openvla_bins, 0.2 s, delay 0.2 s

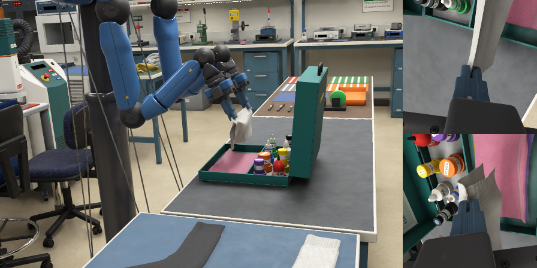R 109 -63 1609, 45 89 6, -83 39 40, 2. L 175 -106 1787, 45 89 6, -83 39 41, 2. Base. Camera 586, -6 -96 -28

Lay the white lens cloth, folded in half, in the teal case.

130 138 102 132 127 128 0 129 135 101 132 128 129 0 128 128 128
